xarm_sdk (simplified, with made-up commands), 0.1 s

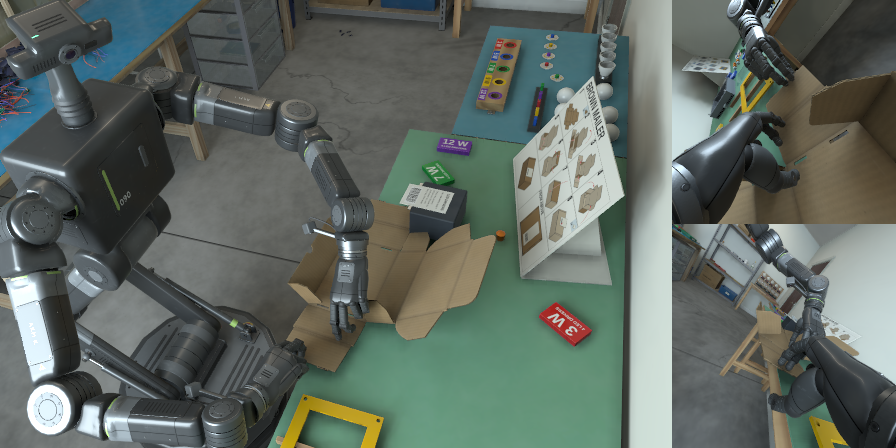R 496 -194 822, 10 52 -85, 16 83 53, 46, tips 15 16 124, 24 77 126, 6 77 125, -10 40 66, -22 39 60. L 576 -37 827, 20 1 -98, 0 100 1, 60, tips 15 -17 125, 27 -107 122, 7 -77 125, -10 -40 66, -21 -39 60. Base. Camera 875 -701 1825, -30 64 -70, 93 35 -9
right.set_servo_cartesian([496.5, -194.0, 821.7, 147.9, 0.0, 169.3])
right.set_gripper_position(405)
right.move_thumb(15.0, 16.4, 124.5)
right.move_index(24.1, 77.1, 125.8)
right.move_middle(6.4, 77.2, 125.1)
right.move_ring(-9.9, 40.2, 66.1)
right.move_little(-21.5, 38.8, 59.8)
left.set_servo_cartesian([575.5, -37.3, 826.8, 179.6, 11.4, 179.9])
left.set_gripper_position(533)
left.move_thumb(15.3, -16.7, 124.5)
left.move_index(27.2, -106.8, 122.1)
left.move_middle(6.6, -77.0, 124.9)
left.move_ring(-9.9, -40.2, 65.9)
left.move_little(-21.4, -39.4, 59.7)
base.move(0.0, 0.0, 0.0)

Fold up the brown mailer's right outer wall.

right.set_servo_cartesian([497.7, -190.5, 832.4, 148.0, 0.0, 169.3])
right.set_gripper_position(400)
right.move_thumb(14.4, 16.6, 124.4)
right.move_index(24.1, 77.0, 125.8)
right.move_middle(6.3, 76.8, 125.0)
right.move_ring(-9.9, 40.2, 65.3)
right.move_little(-21.4, 38.9, 59.8)
left.set_servo_cartesian([579.4, 20.7, 825.4, 179.2, 2.9, 181.9])
left.set_gripper_position(338)
left.move_thumb(15.4, -16.7, 124.5)
left.move_index(22.2, -61.8, 122.1)
left.move_ring(-10.0, -40.2, 65.9)
left.move_little(-21.0, -39.7, 58.9)
base.move(-0.1, 0.2, 0.1)
